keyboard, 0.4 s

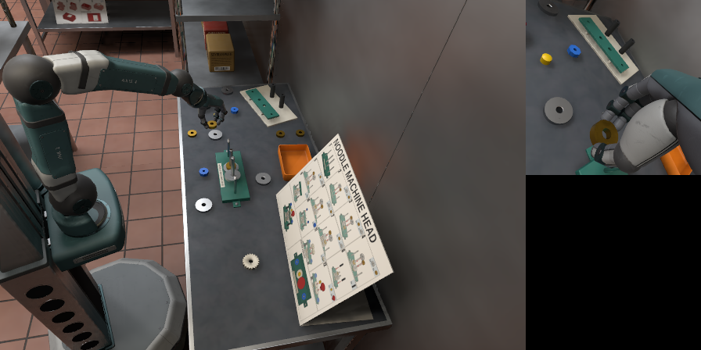R -121 757 929, 0 100 0, 73 0 68, 26, tips 15 26 124, 24 66 125, 6 67 124. Base. Camera 883, 5 73 68, 100 -7 0

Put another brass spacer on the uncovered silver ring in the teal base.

> d42 r30 s80 e11 x15
